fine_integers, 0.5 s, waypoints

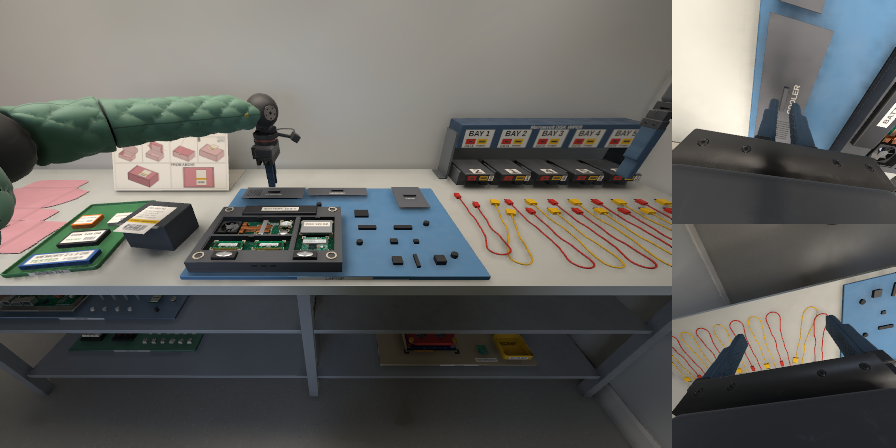R 524 -511 1104, 0 0 -100, 0 100 0, 110. L 905 201 912, 0 0 -100, -100 0 0, 17. Head 0 33. Camera 149 -3 1256, 83 0 -56, 0 -100 0
52428,-51093,110392,32,-31393,-37,11000,90459,20055,91202,22177,-22201,-10,1700,10,5842

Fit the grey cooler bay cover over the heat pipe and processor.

52453,-51062,110375,37,-31393,-42,11000,90501,19955,88456,22182,-22209,-16,1700,7,5842
